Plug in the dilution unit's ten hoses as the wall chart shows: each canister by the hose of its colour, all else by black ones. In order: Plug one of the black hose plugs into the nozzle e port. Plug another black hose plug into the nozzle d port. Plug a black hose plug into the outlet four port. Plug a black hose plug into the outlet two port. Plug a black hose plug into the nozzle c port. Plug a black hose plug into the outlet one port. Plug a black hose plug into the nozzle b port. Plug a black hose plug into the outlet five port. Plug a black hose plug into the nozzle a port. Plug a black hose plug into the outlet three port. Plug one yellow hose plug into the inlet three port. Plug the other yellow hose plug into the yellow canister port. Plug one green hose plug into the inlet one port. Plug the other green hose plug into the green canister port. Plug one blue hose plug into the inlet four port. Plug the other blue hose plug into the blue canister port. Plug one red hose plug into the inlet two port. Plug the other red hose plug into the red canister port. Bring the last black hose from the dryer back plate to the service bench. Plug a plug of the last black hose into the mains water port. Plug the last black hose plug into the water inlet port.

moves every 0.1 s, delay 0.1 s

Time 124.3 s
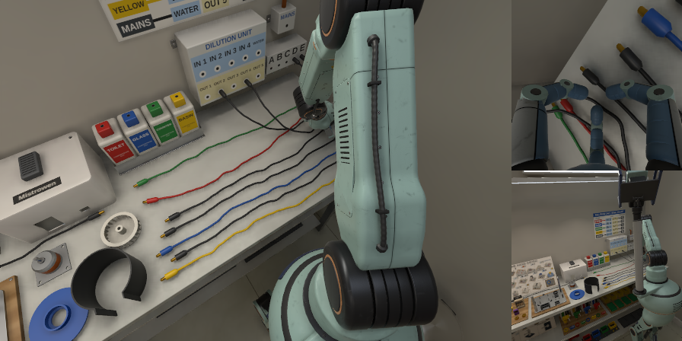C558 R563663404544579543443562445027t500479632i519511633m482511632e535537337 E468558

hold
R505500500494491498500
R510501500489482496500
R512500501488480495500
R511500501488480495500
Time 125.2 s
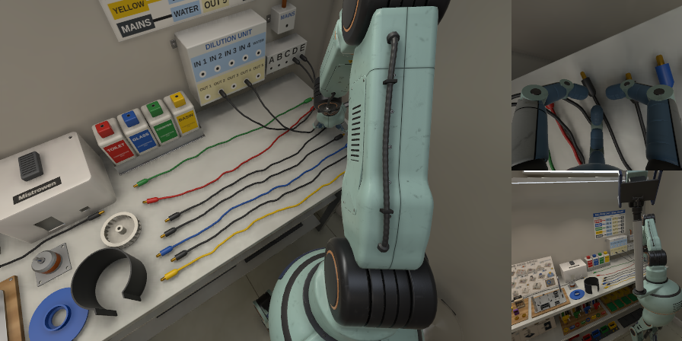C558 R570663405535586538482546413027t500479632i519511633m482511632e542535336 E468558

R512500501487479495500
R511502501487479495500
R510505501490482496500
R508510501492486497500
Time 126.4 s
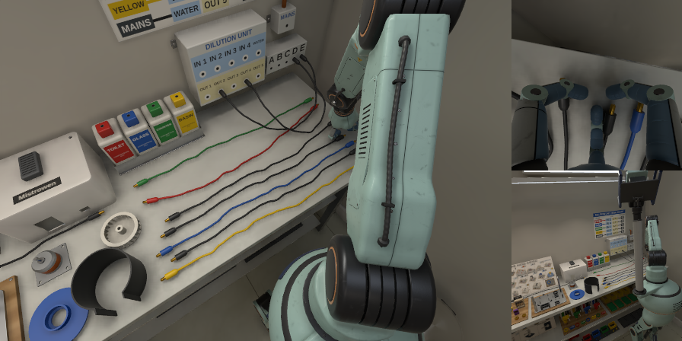C558 R579669402530591528526520406026t500479632i519511633m482510632e550539339 E468558

R506498495
R501495500
R497489504
R493485509
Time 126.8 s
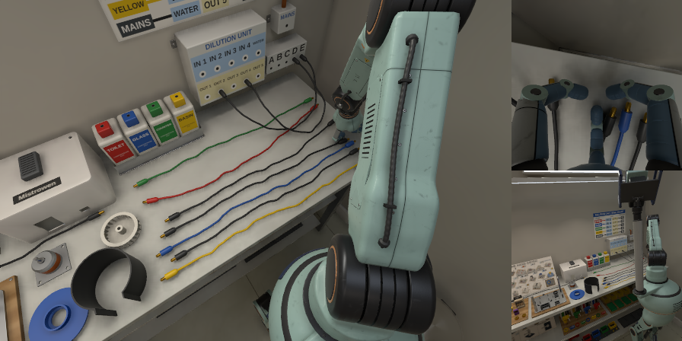C558 R582668400530591528526520406027t500479632i519511633m481511633e551537337 E468558

R488490519
R483496529
R482500533
R483501530
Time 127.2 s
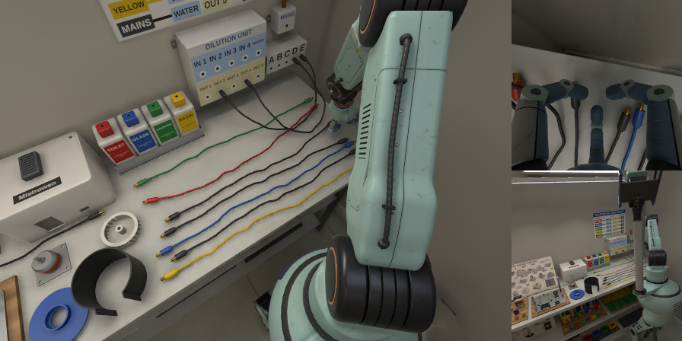C558 R577664408530591527526520406027t500479632i519511633m481511633e548538338 E468558

R488506521
R493510513
R497512506
R499511501
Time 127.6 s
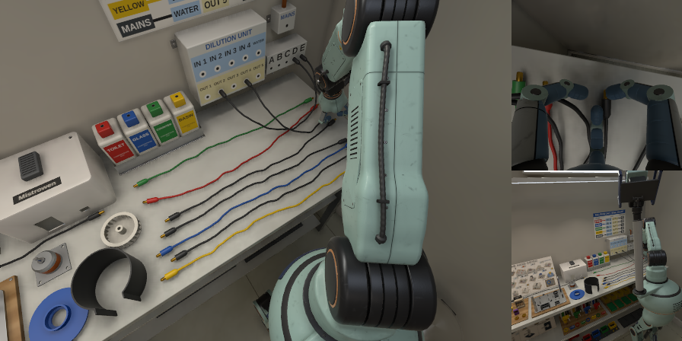C558 R571666418530591527526520405027t500479632i519511633m481511633e545544343 E468558

R501506499
R503502497
R506501494
R508501492
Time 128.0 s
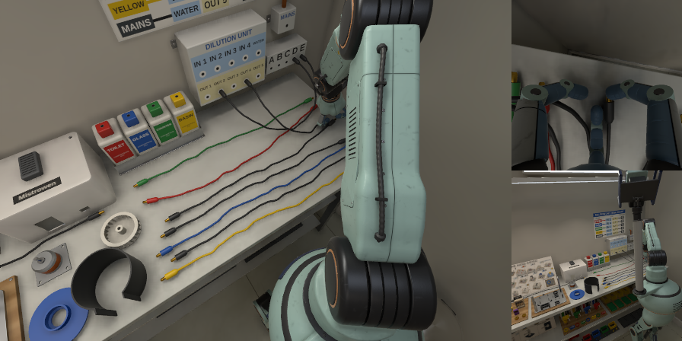C558 R572669418530591528526520406027t500479632i519511633m481511633e546546344 E468558

R508501491
R507500492m500501500
R505498495
R502495499
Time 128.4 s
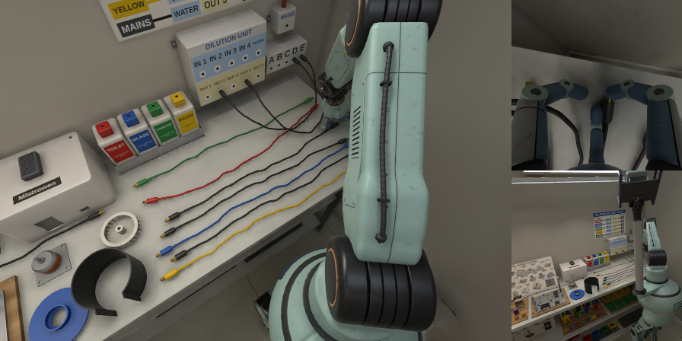C558 R575669414530591527526520406027t500479632i519511633m482510633e547544343 E468558

R498490500501502500500
R495487498502504500500
R495490496503510500500
R495494495505516501500
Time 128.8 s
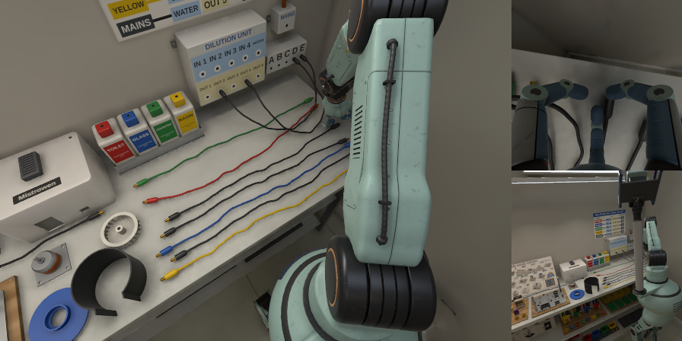C558 R574665413530591528523521405027t500479632i519511633m482511633e546541341 E468558

R495498494506518501500
R495500493506518501500
R495500493507517501500
R495500493507516501500
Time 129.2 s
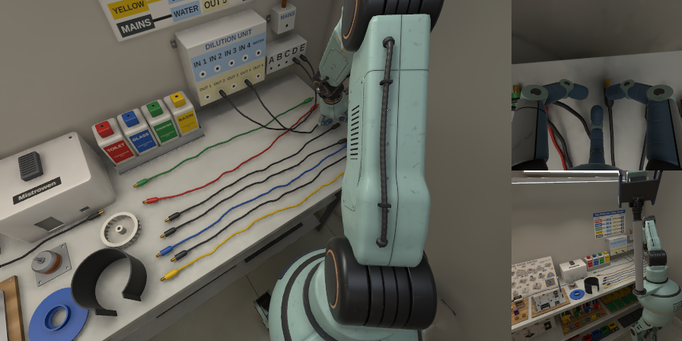C558 R572664411536589527498530405027t500479632i519511633m482511633e543540340 E468558

R497500495505510500500
hold
R500501500500501500500
hold
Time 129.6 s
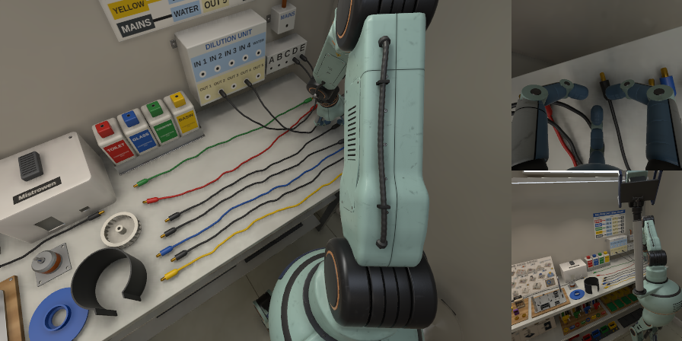C558 R571663409540587528484537408027t500479632i519511633m482511633e542539339 E468558

R500500500
R500500500500501500500
R498500497504507501500
R496500494507513501500
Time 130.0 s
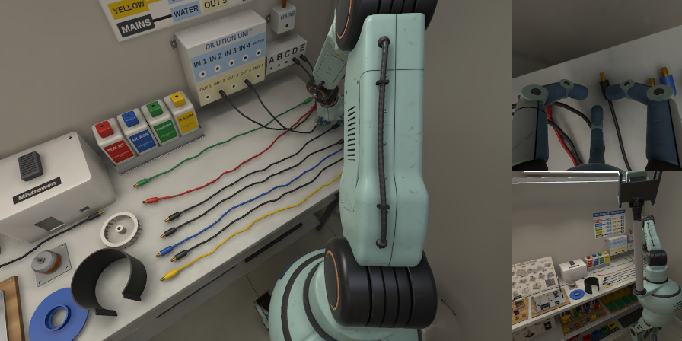C558 R571664409540587527483537409027t500479632i519511633m482511633e541539339 E468558

R495500493509516501500
R495500493510516501500
R495500492510515502500
R495500492511515502500
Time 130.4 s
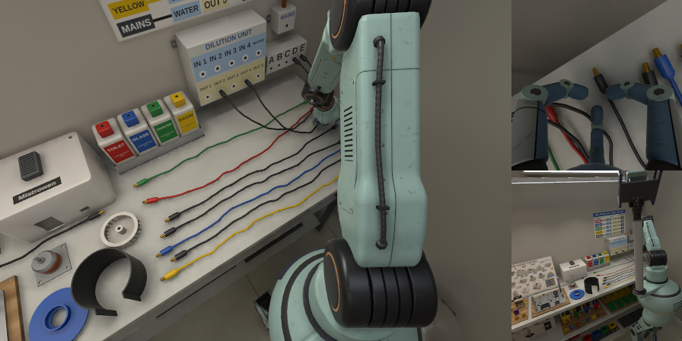C558 R569664406545584529463547420027t500479632i519511633m482511633e539539339 E468558

R495501492511515502500
R495501493511515503500
R496500493512515504500
R496500493512513504500
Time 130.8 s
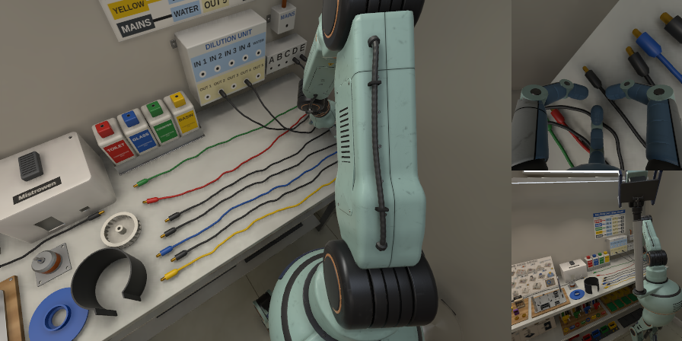C558 R567664403548581533445558440027t500479632i519511633m482511633e536538338 E468558

R497500496507508502500
hold
hold
R508503506500502500500
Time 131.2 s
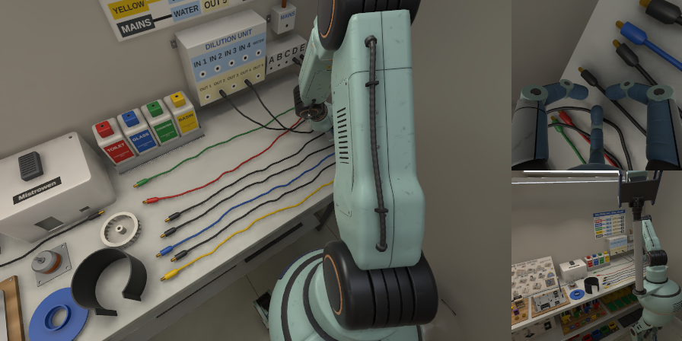C558 R566664401550579536436561454027t500479632i519511633m482511633e535538338 E468558

R514505511501505500500
R515505512500505500500
R513506511500504500500
R510507509500503500500
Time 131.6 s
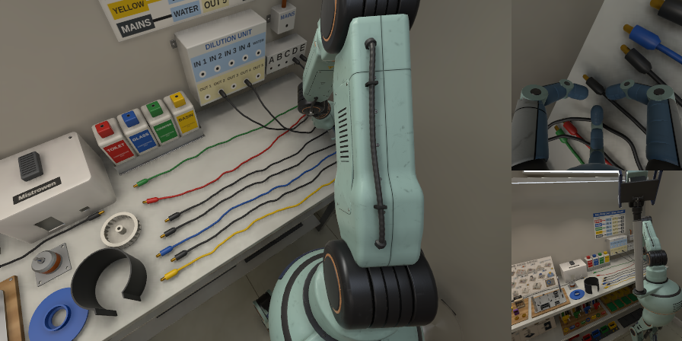C558 R571665405552579533434561457027t500479632i519511633m482511633e537541340 E468558

R507509506500502500500
R503508503
R501508500
R500507500
